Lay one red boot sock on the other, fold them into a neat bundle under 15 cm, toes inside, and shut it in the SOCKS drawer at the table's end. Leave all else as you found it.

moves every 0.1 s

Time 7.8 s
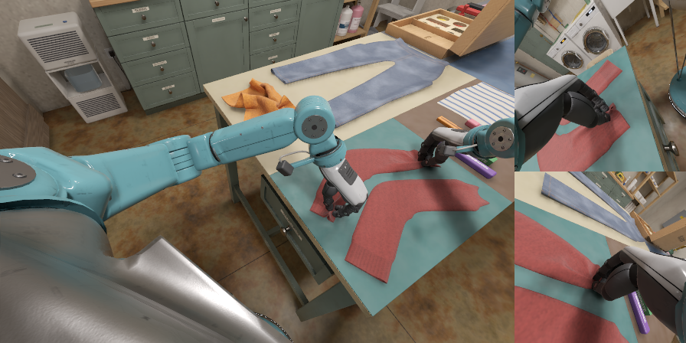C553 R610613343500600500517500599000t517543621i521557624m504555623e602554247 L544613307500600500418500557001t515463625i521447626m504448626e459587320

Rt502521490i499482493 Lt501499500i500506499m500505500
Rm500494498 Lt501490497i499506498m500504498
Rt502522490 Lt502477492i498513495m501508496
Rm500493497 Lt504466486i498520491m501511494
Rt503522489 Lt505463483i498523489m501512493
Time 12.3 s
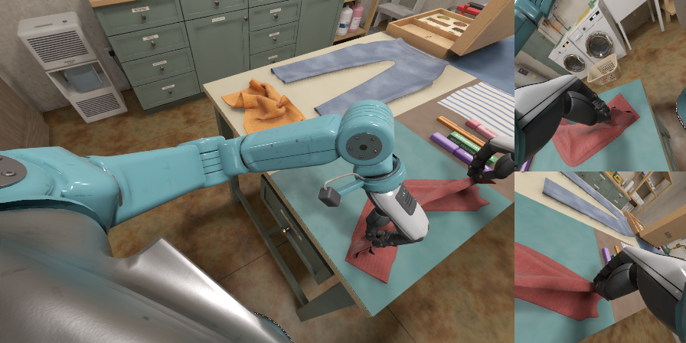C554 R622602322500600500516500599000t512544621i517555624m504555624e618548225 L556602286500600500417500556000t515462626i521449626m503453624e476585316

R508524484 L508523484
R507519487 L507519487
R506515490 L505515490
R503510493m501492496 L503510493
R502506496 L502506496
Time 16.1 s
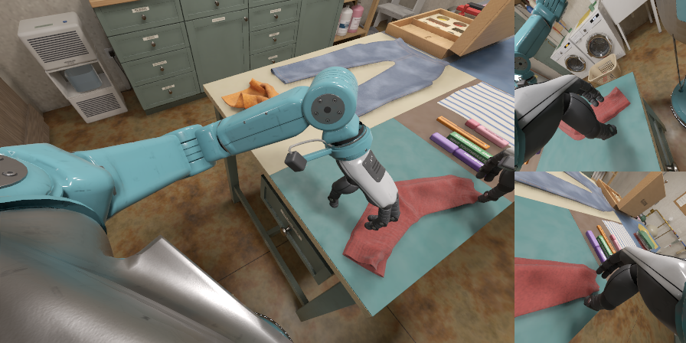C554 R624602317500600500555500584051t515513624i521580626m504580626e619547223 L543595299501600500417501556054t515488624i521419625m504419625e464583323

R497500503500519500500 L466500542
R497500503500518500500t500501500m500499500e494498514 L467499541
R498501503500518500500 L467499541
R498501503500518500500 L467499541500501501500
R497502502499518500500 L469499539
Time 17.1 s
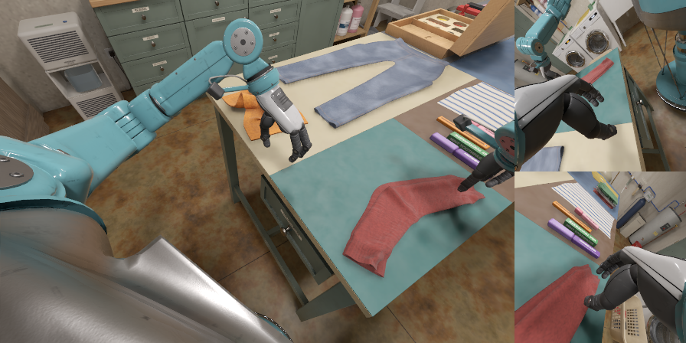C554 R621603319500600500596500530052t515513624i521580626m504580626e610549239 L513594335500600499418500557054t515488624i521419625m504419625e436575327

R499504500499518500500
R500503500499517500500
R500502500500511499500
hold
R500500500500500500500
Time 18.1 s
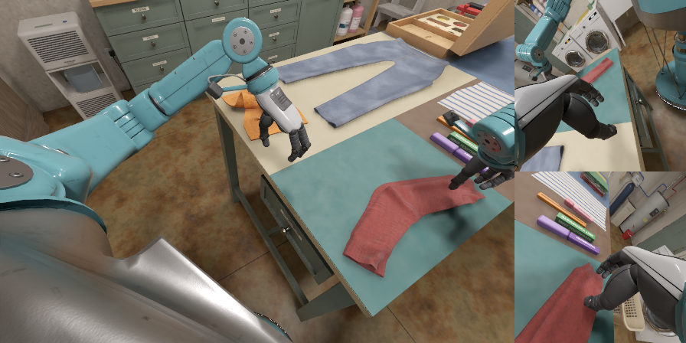C554 R621607322500600500598500518053t515513624i521581626m504581626e606550244 L513594335500600500418500557054t515488624i521419625m504419625e435575328

R500519506500491500500
R499519503
R500514501
R500508500
Rt500503500i501497500m500497500
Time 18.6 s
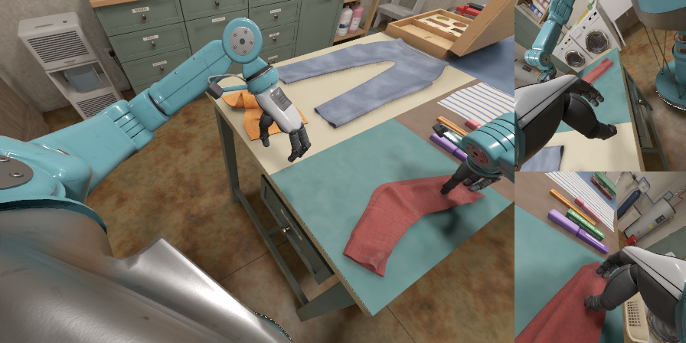C553 R621613323501600500597499524053t515512624i521580626m504581625e605554245 L513594335500600500418500557054t515488624i521419625m504419625e436575328

R500506500t500505500i501495500m500495500 L501501501
hold
Rt501505500i500494500m500495500
Rt501505500i500494500m500495500
Ri500494500m500495500
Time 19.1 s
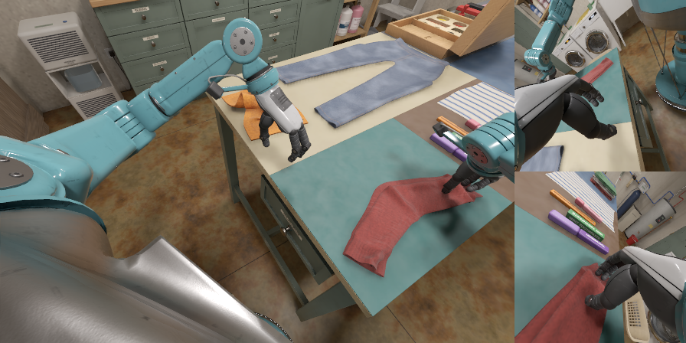C553 R621612323500600501597499524043t514516624i521573626m504573625e605554245 L513594335500600500418500557054t515488624i521419625m504419625e436575328

Rt501505500i500494500m500495500
Rt501505500i500494499m500496500
Rt501505500i500493499m500496500
Rt500505500i500494500m500496501
Rt500506500m500496500
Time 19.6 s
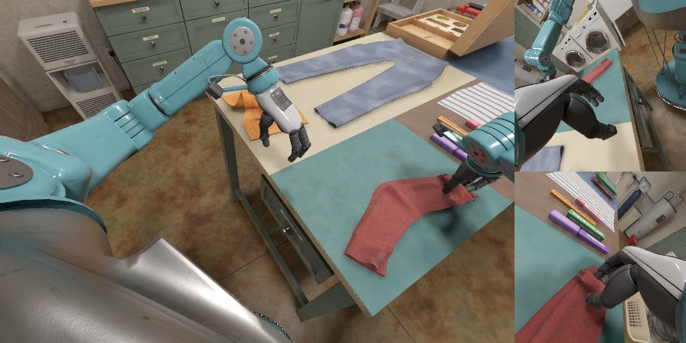C553 R621612323500600501597500524032t514519625i521565625m504567625e605554245 L513594335500600500418500557054t515488624i521419625m504419625e436575328

Ri500496500m500496500
Rt501506500i500494500m500495500
Rt501506500
Rt501507500i500495500m500496501
Rt501507500i500494500m500496501
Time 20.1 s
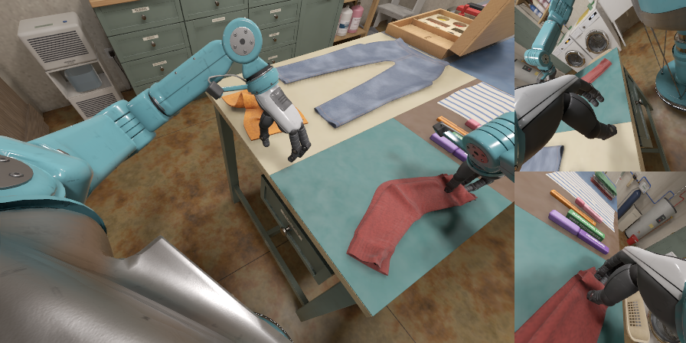C553 R621612323500600501597500524020t515525625i521559626m504560625e605554245 L513594335500600500418500557054t515488624i521419625m504419625e436575328

Rt500507500i500494500m500495500
Rt500507500i500494500m500495500
Rt500508499i500493499m500495500
Rt500508499i500493499m500495500
Rt500504499i500494498m500495500
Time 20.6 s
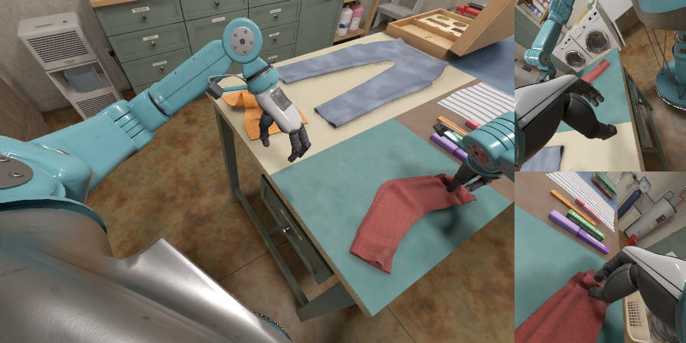C553 R621612323500600501597500524007t515530625i521551626m504553625e605553245 L513594335500600500418500557054t515488624i521419625m504419625e436575328

Rm500495500
Rm500494500
Rt501510498i499497499m500498499
Rt502522494i498489496m500496497
Rt503533487i498482491m501492494
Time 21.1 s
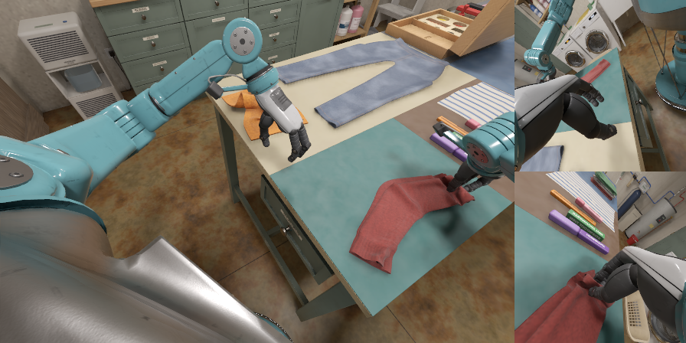C553 R621612323500600500597500524003t515531625i520549625m504550625e605553245 L513594335500600500418500557054t515488624i521419625m504419625e436575328

Rt504535485i498479489m501490494
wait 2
Rt504534485
Ri498479489
Rm501489494
hold
R500504499
R499497498500498499500
R496489497500495499500
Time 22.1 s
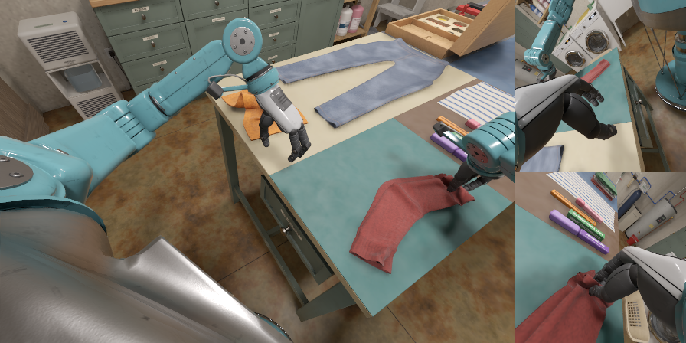C554 R621612323500600500597500525002t515532625i521549625m505550625e605553244 L513594335500600500418500557054t515488624i521419625m504419625e436575328

R492479496501494499500
R487472495501493498500e510484492
R480469492501492498500
R473470489501491498500
R466475487501490498500
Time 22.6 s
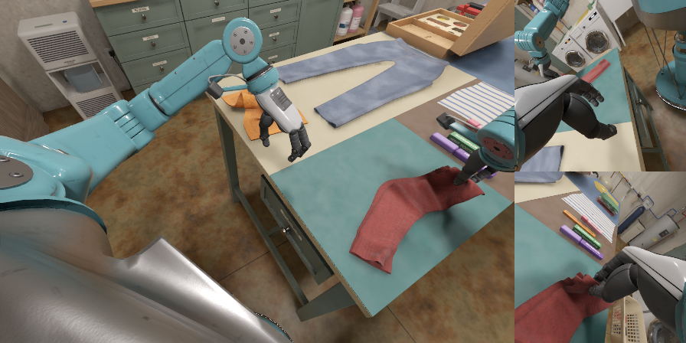C554 R612598319503600503592496539002t515532625i521549625m505550625e611547238 L513594335500600500418500557054t515488624i521419625m504419625e436575328

R462480485501490498500
R459487483500491498500e503494497
R457494483500491498500e500495501
R457502483501491498500
R458509484501490499500
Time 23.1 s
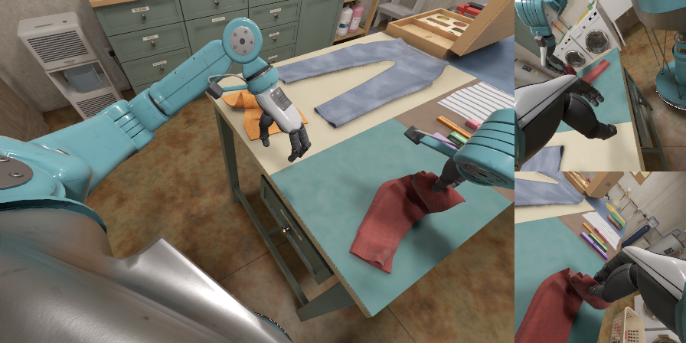C554 R590592310507600506584490554002t516532625i521550625m505549625e612544237 L513594335500600500418500557054t515488624i521419625m504419625e436575328

R462518485500490499500t503534485
R468524487500490498500m500490495
R477526491501491498500
R485526494501492499500e498511500
R491522497501494499500
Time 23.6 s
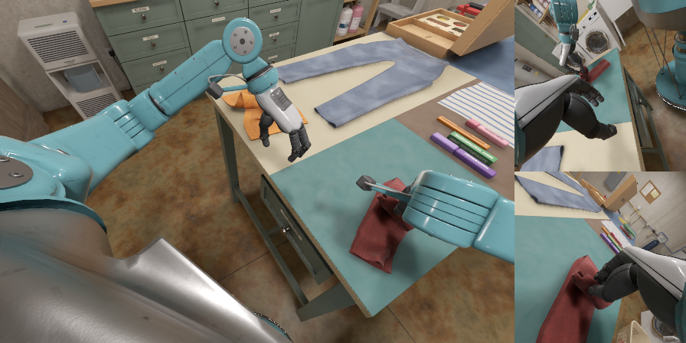C553 R575604304509599509573487567002t517532625i521550625m506549625e610551238 L513594335500600500418500557054t515488624i521419625m504419625e436575328

R495517498500495499500
R498510499
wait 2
R500500500
hold
Rt501529488i498484492m498494496
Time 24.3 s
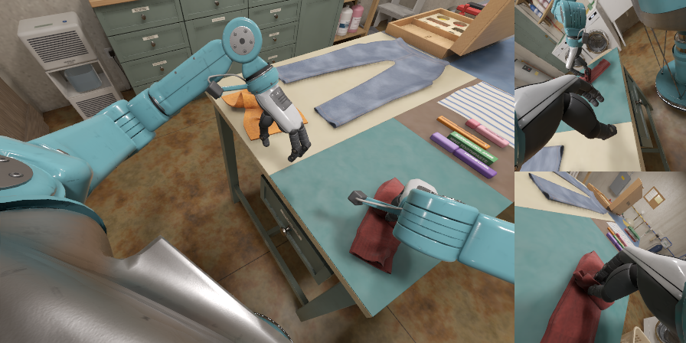C554 R574608304510599509570486571002t517532625i521550625m506549625e610553238 L513593335500600500418500557054t515488624i521419625m504419625e435575328

R499500499t499509496i500504500m498510500
R498500498500500501500t498488500i500524501m499524501
R497500497499500501500t498480500i500528500m500528501
R497500496499500501500t499476501i499525499m500521500
R496499496499500501500t500488500i499512499m500511499
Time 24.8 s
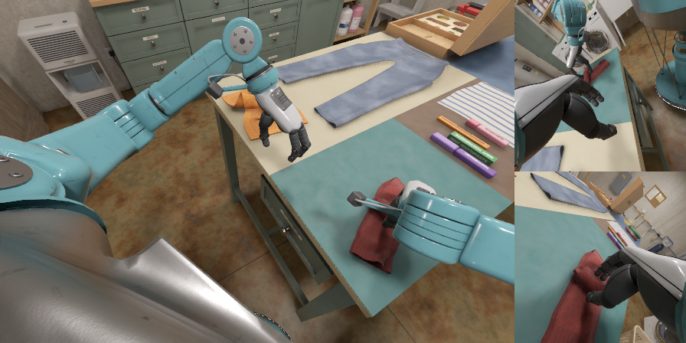C554 R573608302509599509570488571045t515517625i522577626m504576626e610554238 L513594335500600500418500557054t515488624i521419625m504419625e435575328

R496499495499500502500
R495498495498500502500
R496497495t500501500
R496495496499500501500
R497492497499500501500
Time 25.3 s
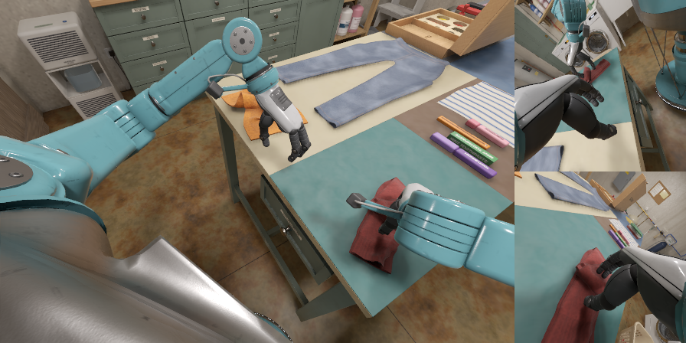C554 R570607300506600506570491571052t515513624i521581625m504580625e610553237 L513594335500600500418500557054t515488624i521419625m504419625e436575328

R498489497499500501500
R501482500499500501500
R505474506e502482501
R513475517499500501500i500499500m500499500
R523484529498501502500m499500500
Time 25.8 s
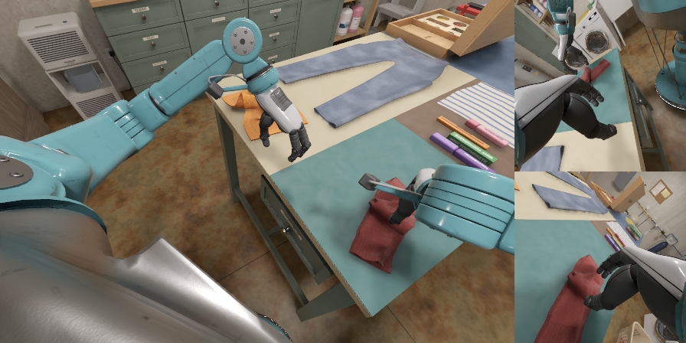C553 R572597302504600505570494571052t515513624i521581625m504580625e611547238 L513594335500600500418500557054t515488624i521419625m504419625e436575328

R530495538497501503500t500503500
R533502542497501503500t500507500i500496500m500498500e495496508
R533506543498501502500t500503500i500498500m500499500e492498512
R533507543498501502500t500508499i500494499m500496500e489500515
R532507541498501503500t500500499i500499500m500499500e485501518
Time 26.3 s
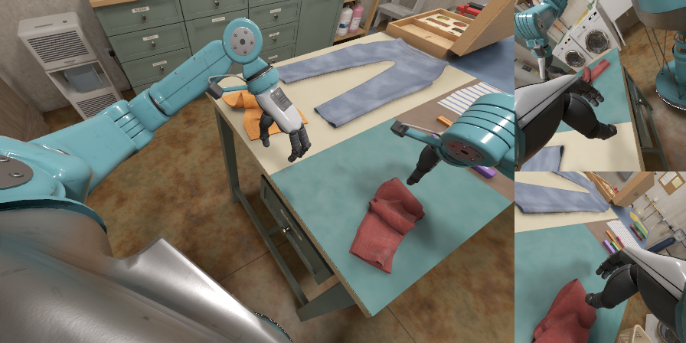C554 R589597324499600498572502570044t515519624i521577625m504578625e608545243 L513594335500600500418500557054t515488624i521419625m504419625e436575328

R530506539498501503500t500498500m500498500e482501520
R526506533499501502500e481501520
R522506528499500501500
R515504519
R506503508500500500500
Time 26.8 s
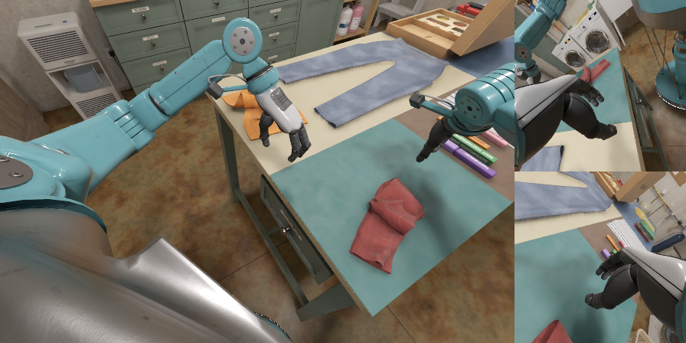C554 R602600340495600495572507569044t515517624i521577625m504577625e598546253 L513594335500600500418500557054t515488624i521419625m504419625e436575328

hold
hold
R499500500 B498500500
B489500500
B474500500
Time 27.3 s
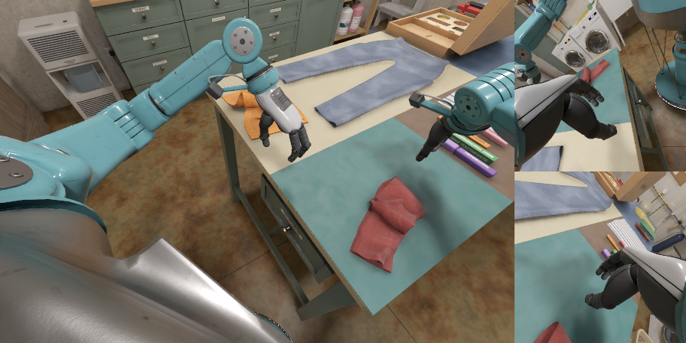C554 R601600340495600495572507569044t515517624i521577625m504577625e597546252 L512594335499600499418500557054t515488624i521419625m504419625e435575327

B460500500
B452500500
B453500499
B461500499
B476500500
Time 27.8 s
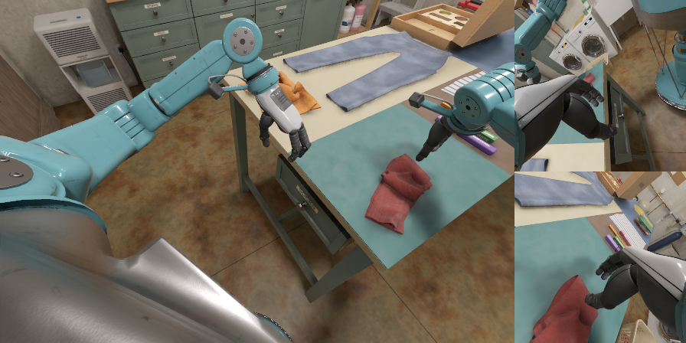C553 R602600341495600495572507569044t515517624i521577625m504577625e598546254 L513594335500600500418500557054t515488624i521419625m504419625e436575328

hold
hold
hold
hold
hold
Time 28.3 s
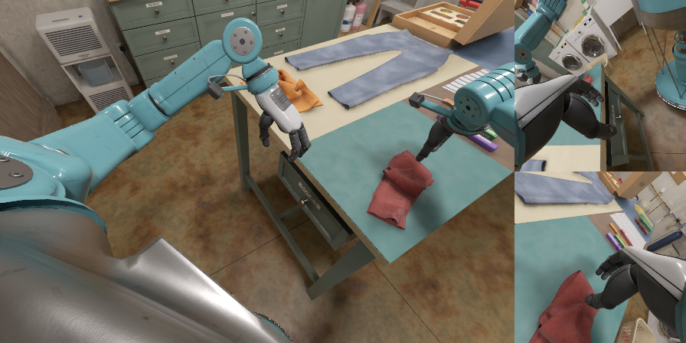C553 R602600341495600495572507569044t515517624i521577625m504577625e597546253 L513594335500600500418500557054t515488624i521419625m504419625e436575328

hold
hold
Lt500502500i500497500m500501499
Lt500508501i498491501m500515493
Lt500516500i496484500m501530478
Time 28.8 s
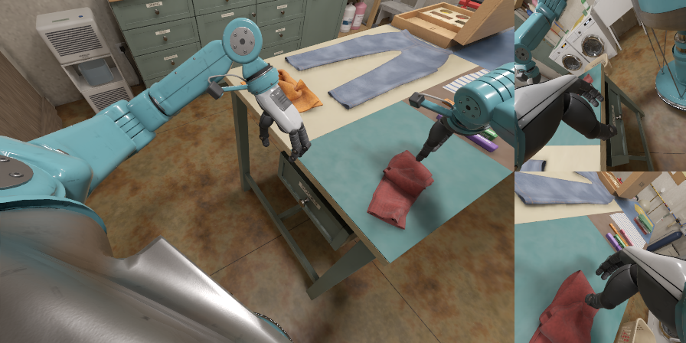C554 R602600341495600495572507569044t515517624i521577625m504577625e597546253 L513594335500600500418500557056t515490625i521415626m504423623e436575328

Lt500520499i495484499m502533460
Lt500516498i496485498m501522459
Lm501508477
Lm501502492
Lm500500495
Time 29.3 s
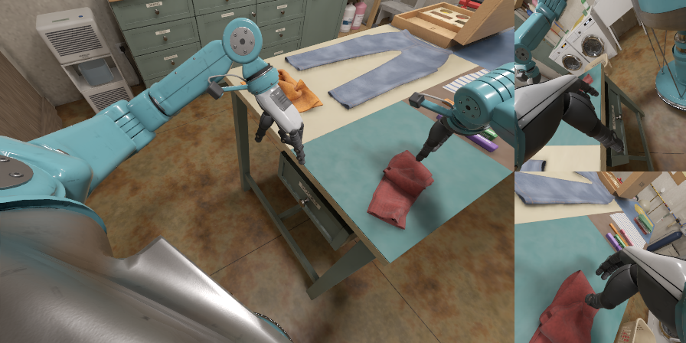C554 R602600341495600495572507569044t515517624i521577625m504577625e597546253 L513594335500600500418500557070t515511623i515395624m506457579e436575328

Lt500501500m500500496
hold
hold
hold
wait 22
R500510500500501500500
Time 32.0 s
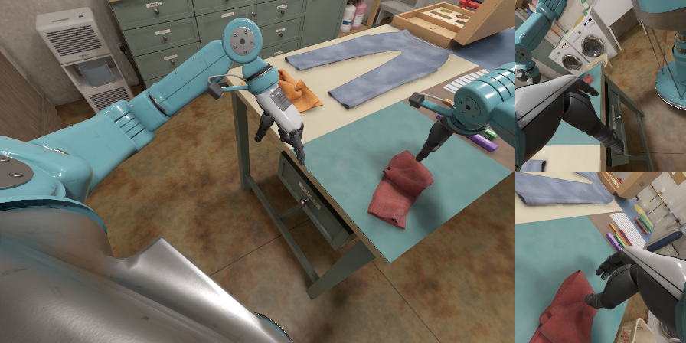C554 R602600341495600495573507568044t515517624i521577625m504577625e597546253 L513594335500600500418500557071t515512623i515395624m506457575e436575328

R500520500500502500500
R500524500500502500500
R500522500500502500500
R500518500500502500500
R500514500
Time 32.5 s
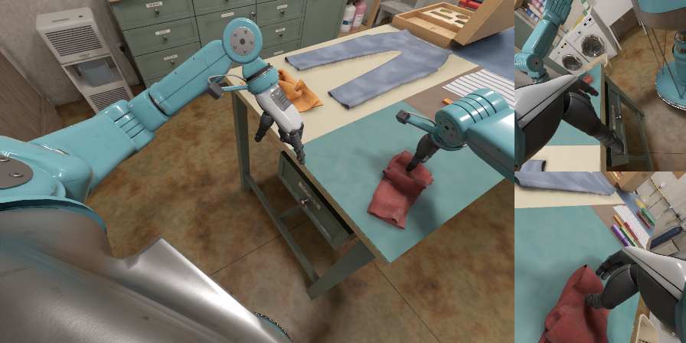C554 R602611341494600495575507566044t515517624i521577625m504577625e595552254 L513594335500600500418500557071t515512623i515395624m506457575e436575328

R500508500
R500504500
hold
Rt500502500i500497500m500498500
Rt500504500i500495500m500495500
Rt500504500i500495500
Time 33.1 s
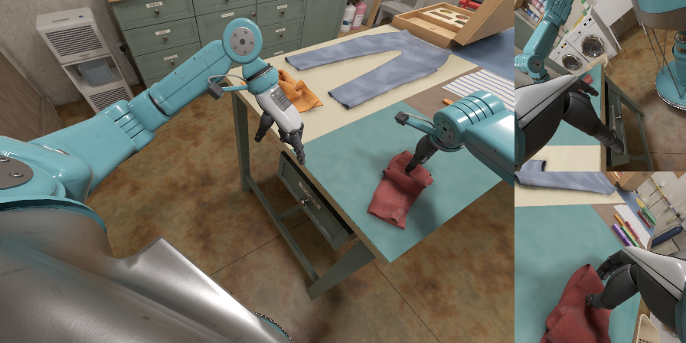C553 R602612341494600495575508566041t515518624i521574625m504574625e594552255 L513594335500600500418500557071t515512623i515395624m506457575e436575328

Rt500504500i500495500m500495500
Rt501504500i500495500m500495500
Rt501504500i500495500
Rt501500500i500494500m500495500
Ri500494500m500495500
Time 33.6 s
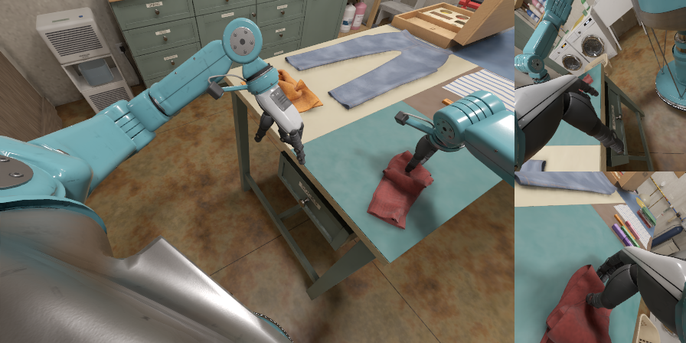C553 R602612341494600495575508566033t514518624i521566626m504567625e594552255 L513594335500600500418500557071t515512623i515395624m506457575e436575328

Ri500494500
Ri500494500m500495500
Ri500494499m500495500
Ri500494499m500495500
Ri500494500m500495500
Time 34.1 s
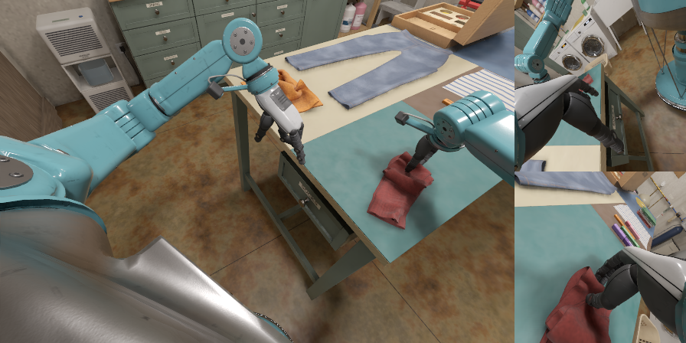C553 R602612341494600495575508566026t515518624i521557625m504560625e594552255 L513594335500600500418500557071t515512623i515395624m506457575e436575328

Rm500495500
Ri500495500m500495500
Ri500494499m500495500
Ri500493499m500495500
Rm500495500
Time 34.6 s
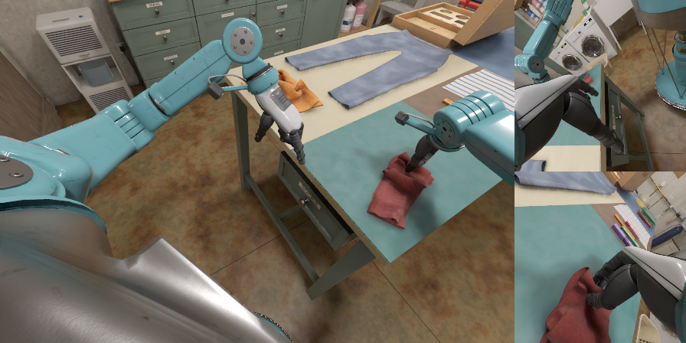C553 R602612341494600495575508566019t515518624i521551625m504552625e594552255 L513594335500600500418500557071t515512623i515395624m506457575e436575328

Ri500496499m500495500
Rt501510500i500496499m500498499
Rt502523496i499489495m501495497
Rt503534491i498482491m501491495
Rt504534489i497483491m501490495
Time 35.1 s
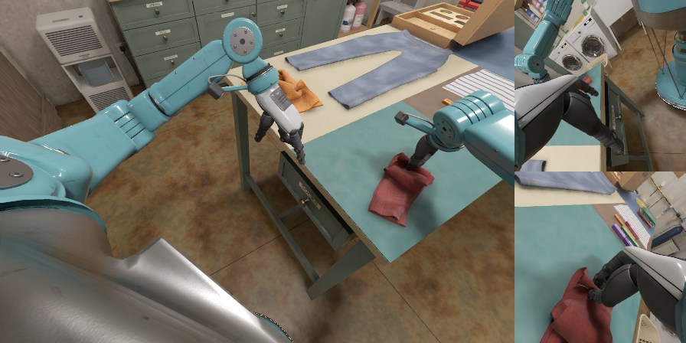C553 R602612341494600495575508566003t515527624i521544623m504546624e594552255 L513594335500600500418500557071t515512623i515395624m506457575e436575328

Ri497484491m501491496
Rt504531489
Rt504532489i497483491
Rt504532488
Rt504533488
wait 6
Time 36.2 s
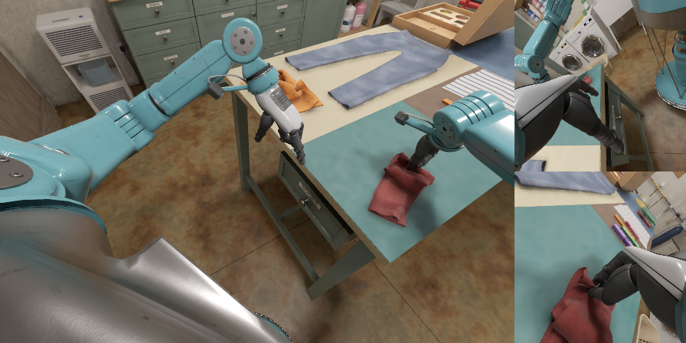C553 R602612341494600495575508566001t515528624i521544624m503544624e594552255 L513594335500600500418500557071t515512623i515395624m506457575e436575328

R500495498501500498500
R498485496503498497500
R496475493504496497500m502492495
R492468490504496497500e519483486
R486465484504495496500
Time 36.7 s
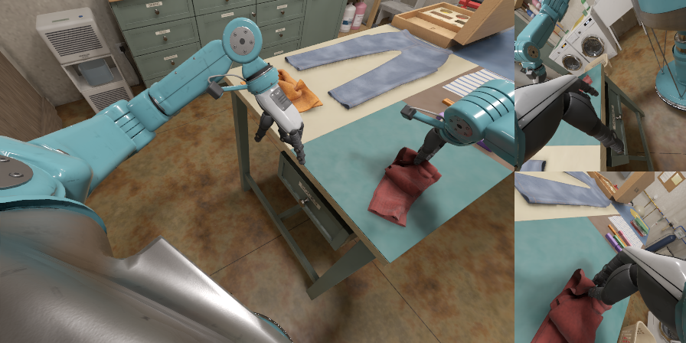C554 R599600337500600501572500570001t515529624i521545624m505545625e601548250 L513594335500600500418500557071t515512623i515395624m506457575e435575328

R481466479504494496500
R476472473505494496500t503532487
R473480469505494496500
R471491467505494495500e513496483
R471501466505494495500e510501485
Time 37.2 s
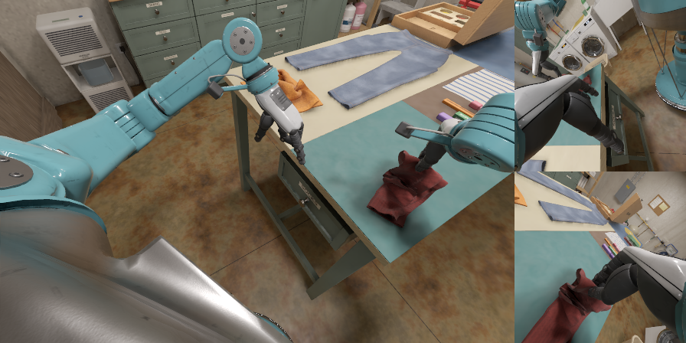C554 R586590322508599512563486577001t515529624i521545624m505545625e611543240 L513594335500600500418500557071t515512623i515395624m506457575e436575328

R472514468505494495500e508509487
R476525472505494496500e504516490
R482530480504494496500e502519493
R488531486504495496500e501519494
R492528492503496497500
